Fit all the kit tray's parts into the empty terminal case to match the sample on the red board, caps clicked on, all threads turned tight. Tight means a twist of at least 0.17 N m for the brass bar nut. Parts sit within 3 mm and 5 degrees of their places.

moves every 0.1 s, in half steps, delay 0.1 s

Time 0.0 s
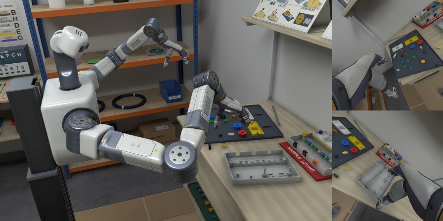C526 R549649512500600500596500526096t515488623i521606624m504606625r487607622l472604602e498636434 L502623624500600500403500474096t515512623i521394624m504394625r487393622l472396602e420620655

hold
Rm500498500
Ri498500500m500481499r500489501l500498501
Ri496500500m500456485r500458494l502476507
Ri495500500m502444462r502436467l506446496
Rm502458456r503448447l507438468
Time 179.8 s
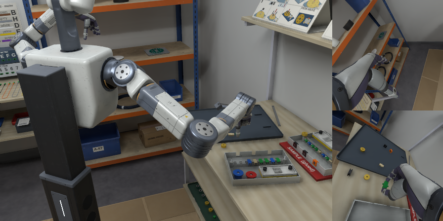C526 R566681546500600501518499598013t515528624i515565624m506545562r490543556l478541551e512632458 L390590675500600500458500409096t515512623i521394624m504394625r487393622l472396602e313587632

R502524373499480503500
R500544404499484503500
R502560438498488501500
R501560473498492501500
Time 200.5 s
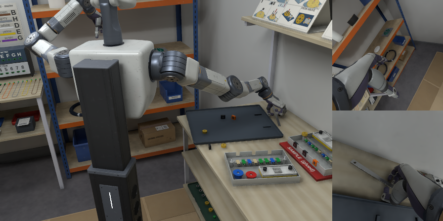C526 R637707630500600500599500483011t517528607i518565608m506543574r490540566l479539560e559638572 L402590682500600500475500403096t515512623i521394624m504394625r487393622l472396602e334587626

hold
hold
Rt500505499i500495500
hold
R500502500t500505500
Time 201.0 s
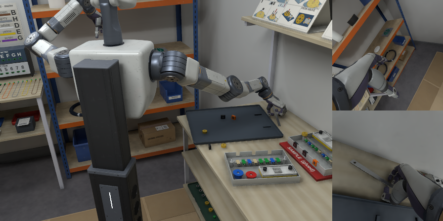C526 R637707629500600500599500483009t517530606i518564608m506543574r490540566l479539560e559638572 L402590682500600500475500403096t515512623i521394624m504394625r487393622l472396602e334587626

Ri500495500
Ri500495500
Rt500501500
Rt500502500i500497500
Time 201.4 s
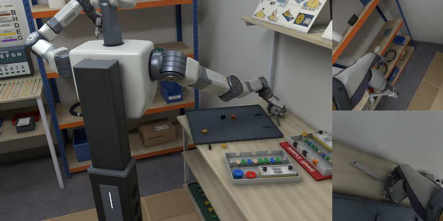C526 R637707629500600500599500483002t517534607i518558608m506543574r490540566l479539560e559637572 L402590682500600500475500403096t515512623i521394624m504394625r487393622l472396602e334587626

Ri500501500
R498504501t501501499i501497499r500500499l500500499
Rt501502498i501496498m500500497r500500497l500500498
Ri501495498l500500497
R500502500t500503498m500500497r500500497
Rm500500497r500501498l501501498
Rt500504498i500495498m500500497r500501498l501501498
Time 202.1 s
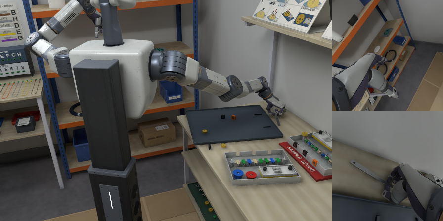C526 R637707629500600500599500483001t518534606i519557607m506544571r490540563l478539557e559638572 L402590682500600500475500403096t515512623i521394624m504394625r487393622l472396602e334587626

Rt500505498m500500497r500501497l500501498
R500504500t501506498i501494498m500500497l500500498
Rt501507497i501493497m500500497r500500497l500500498
R500504500
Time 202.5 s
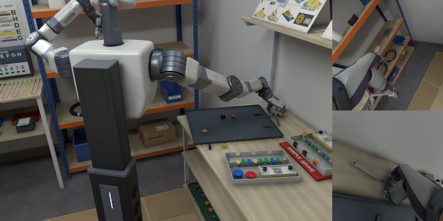C526 R637707630500600500599500483001t518534606i519557608m506544567r490541560l479540554e559637572 L402590682500600500475500403096t515512623i521394624m504394625r487393622l472396602e334587626

Rt501508496i502492496m500501498r499501498l500501498
hold
Rm500501498r500501498l500501498
R501502502
R501498502
R501494502i500492496m500500499r499501499
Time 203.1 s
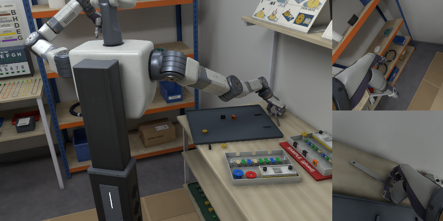C526 R637707629500600500599500483002t518534606i520557608m506545564r490542557l478541551e559637572 L402590681500600500475500403096t515512623i521394624m504394625r487393622l472396602e334587626

R500488500
R500480500
R500476500
R500476500
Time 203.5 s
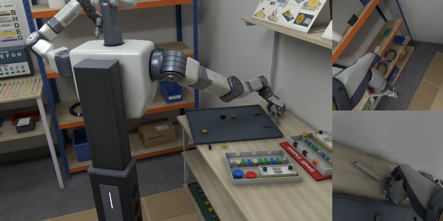C526 R637705630500600500599500483002t518534606i518557608m506545563r490542556l478542551e560638571 L402590682500600500475500403096t515512623i521394624m504394625r487393622l472396602e334587626

R500484500
hold
hold
hold
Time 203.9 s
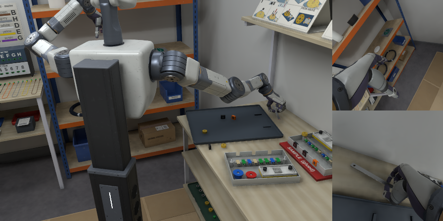C526 R637702630500600500599500483002t518534606i518557608m506545563r489542556l478542551e561638569 L402590682500600500475500403096t515512623i521394624m504394625r487393622l472396602e334587626

hold
hold
R501498502
hold
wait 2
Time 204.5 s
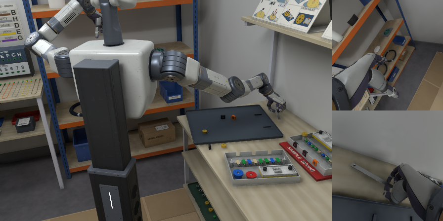C526 R637702630500600500599500483002t518534606i518557608m506545563r489542556l478542551e561638570 L402590682500600500475500403096t515512623i521394624m504394625r487393622l472396602e334587626

R500488500502500499500
R499476498506500499500
R498462496510500498500
R493456494514500498500
R482456495514500498500
